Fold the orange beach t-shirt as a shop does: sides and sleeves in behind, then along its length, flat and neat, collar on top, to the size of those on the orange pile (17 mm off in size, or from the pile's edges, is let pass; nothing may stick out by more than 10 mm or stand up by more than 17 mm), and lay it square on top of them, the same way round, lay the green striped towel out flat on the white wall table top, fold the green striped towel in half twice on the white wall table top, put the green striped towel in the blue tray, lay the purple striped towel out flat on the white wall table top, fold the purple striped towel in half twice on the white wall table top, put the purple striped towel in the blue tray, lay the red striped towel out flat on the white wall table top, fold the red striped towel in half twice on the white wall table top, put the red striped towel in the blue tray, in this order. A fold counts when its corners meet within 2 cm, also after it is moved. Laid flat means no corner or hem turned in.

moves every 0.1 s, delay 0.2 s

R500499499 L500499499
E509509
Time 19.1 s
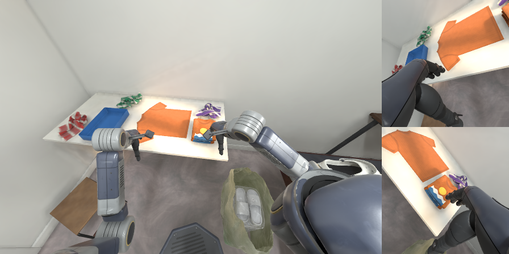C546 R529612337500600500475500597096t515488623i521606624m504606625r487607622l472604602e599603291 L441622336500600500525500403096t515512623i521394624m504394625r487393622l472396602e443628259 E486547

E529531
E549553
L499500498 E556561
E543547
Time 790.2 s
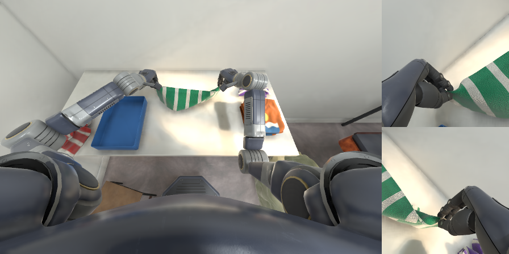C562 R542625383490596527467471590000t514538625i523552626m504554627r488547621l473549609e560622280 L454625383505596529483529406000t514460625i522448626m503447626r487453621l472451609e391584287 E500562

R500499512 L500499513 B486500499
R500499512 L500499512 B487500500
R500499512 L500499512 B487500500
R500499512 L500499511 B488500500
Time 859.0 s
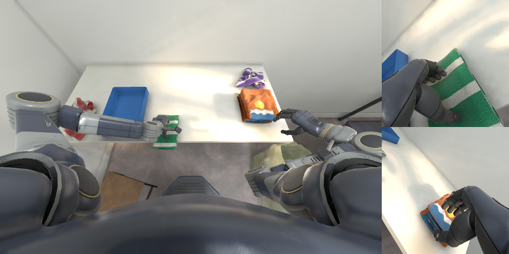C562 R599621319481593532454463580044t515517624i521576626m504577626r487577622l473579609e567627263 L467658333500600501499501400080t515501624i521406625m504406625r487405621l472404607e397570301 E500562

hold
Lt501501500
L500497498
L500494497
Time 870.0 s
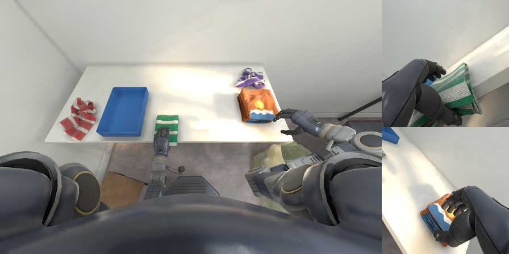C562 R599621319481593532454463580044t515517624i521576626m504577626r487577622l473579609e566627263 L469662323499569573500573431090t515506624i521401625m504401626r487400621l472402606e465610201 E500562

L499490501494500500500
L499492500496500500500
L500496500498500500500t500498500
hold
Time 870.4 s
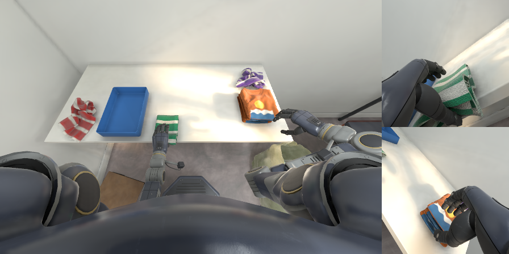C562 R599621319481593532454463580044t515517624i521576626m504577626r487577622l473579609e566627263 L469658324499576565500565424091t515507624i521401625m504401626r487400621l472402606e466609199 E500562

L499499499
hold
L499500499
L499501498
L499502495502500500500
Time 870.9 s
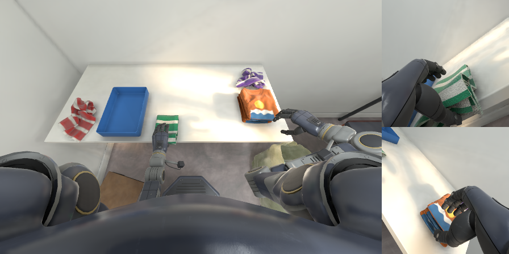C562 R599621319481593532454463580044t515517624i521576626m504577626r487577622l473579609e566627263 L469657324499577564500564423090t515505624i521401625m504401626r487400621l472402606e466608199 E500562

L500504492503500499500
L500505490504500499500t500501500
L499506489505500500500
L499507488505500500500
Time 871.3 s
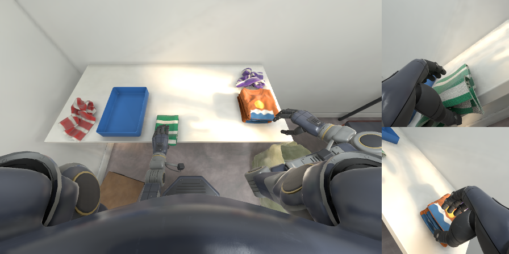C562 R599621319481593532454463580044t515517624i521576626m504577626r487577622l473579609e566627263 L469658322500575567501567425089t515505624i521401625m504401626r487400621l472402606e466608198 E500562

L500507488506500500500
L499507487506500500500
L499507487506500500500
L500507488506500500500
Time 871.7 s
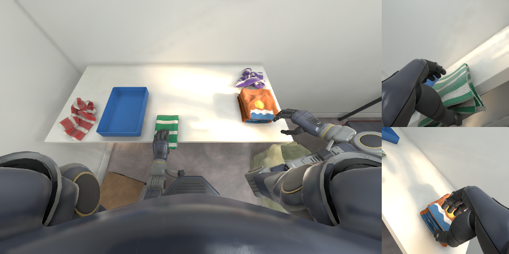C562 R599621319481593532454463580044t515517624i521576626m504577626r487577622l473579609e566627263 L469661317500568573500573432090t515506624i521401625m504401626r487400621l472402606e465606196 E500562

L500508488507500500500
L499509489507500500500
L499509490507500500500
L499508491506500500500
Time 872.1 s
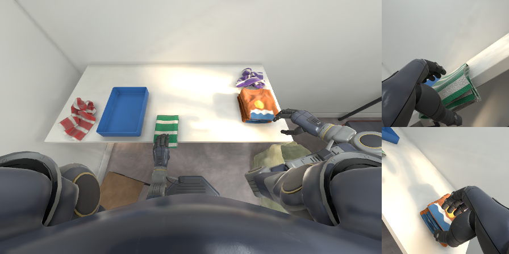C562 R599621319481593532454463580044t515517624i521576626m504577626r487577622l473579609e566627263 L469664312500561579500579439090t515506624i521401625m504401626r487400621l472402606e465606196 E500562

L499506493505500500500
L499504495504500500500
hold
hold
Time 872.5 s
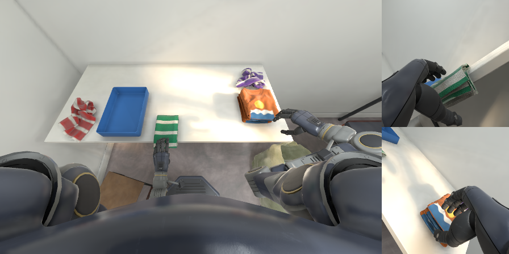C562 R599621319481593532454463580044t515517624i521576626m504577626r487577622l473579609e566627263 L469667309499554584500584446090t515506624i521401625m504401626r487400621l472402606e464608198 E500562

hold
L500500499
hold
L499500501
L499500504
L499500507
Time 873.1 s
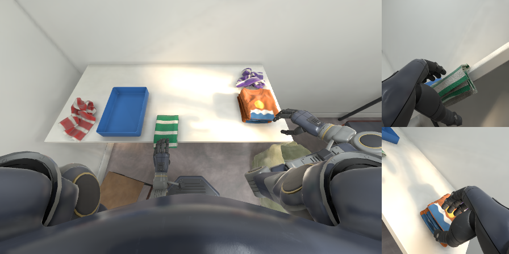C562 R599621319481593532454463580044t515517624i521576626m504577626r487577622l473579609e566627263 L469667309499553585500585447090t515506624i521401625m504401626r487400621l472402606e464609199 E500562

L499501507
L499502507
L500503507
L500504506
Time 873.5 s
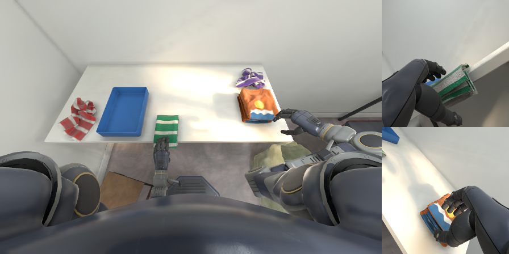C562 R599621319481593532454463580044t515517624i521576626m504577626r487577622l473579609e566627263 L469667312499553585500585447090t515506624i521401625m504401626r487400621l472402606e463610200 E500562

L499505504
L499505503
L499505502
hold
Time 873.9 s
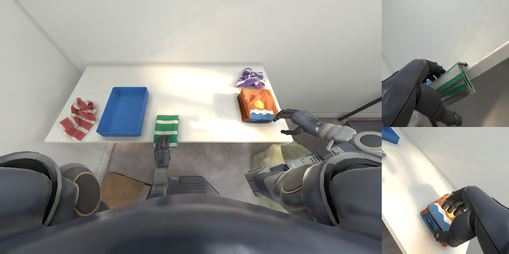C562 R599621319481593532454463580044t515517624i521576626m504577626r487577622l473579609e566627263 L469669315499553585500585447090t515506624i521401625m504401626r487400621l472402606e463612202 E500562

hold
hold
Lm500501499
hold
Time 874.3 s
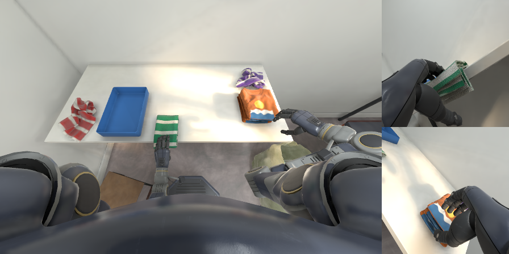C562 R599621319481593532454463580044t515517624i521576626m504577626r487577622l473579609e566627263 L469670315499553585500585447091t515506624i521400625m504400626r487400621l472402606e463613204 E500562

hold
L499500501
L499500503
L500500504
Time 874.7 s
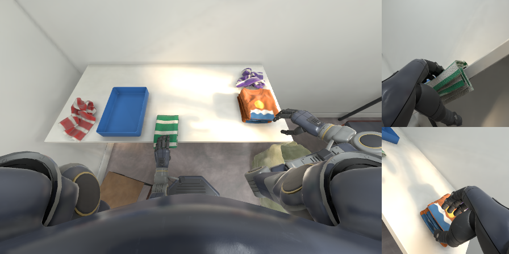C562 R599621319481593532454463580044t515517624i521576626m504577626r487577622l473579609e566627263 L469670315499553585500585447091t515506624i521400625m504400625r487400621l472402606e463613204 E500562

L500501505i499501501m499501501
L499501506
L499500506
L500500505i500502500
